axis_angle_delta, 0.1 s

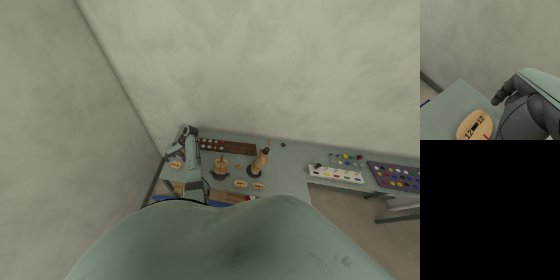R 579 -155 49, -13 11 -99, 64 77 0, 65, tips 19 -1 149, 20 113 150, 8 52 89, -13 48 80. Base. Head -40 54. Camera 86 -47 886, 46 -38 -80, -64 -77 0

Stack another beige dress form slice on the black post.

position: -0.3 0.6 -1.0; rotation: 0.24 -0.29 -0.93 0.1; thumb: 0.0 0.0 -0.1; index: 0.0 -0.1 0.0; middle: 0.0 0.0 0.0; ring: 0.0 0.0 0.0
base: 0.0 0.0 0.0
